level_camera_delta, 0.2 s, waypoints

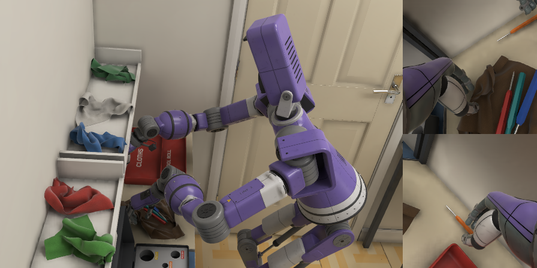R -215 1239 1400, -12 99 -4, -92 -13 -36, 19, tips 15 31 123, 21 65 125, 4 65 125, -12 66 121. L -99 1261 1191, 0 100 0, 99 0 15, 27, tips 15 -26 125, 21 -68 126, 4 -68 126, -12 -68 122. Base. Camera 1305, 6 59 80, 100 -9 0

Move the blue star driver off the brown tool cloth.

R514499490501491497496t500505499i500498500m500500500r500500500 L506480494500504500501t500500500i500500500m500500500r500500500 B500500500
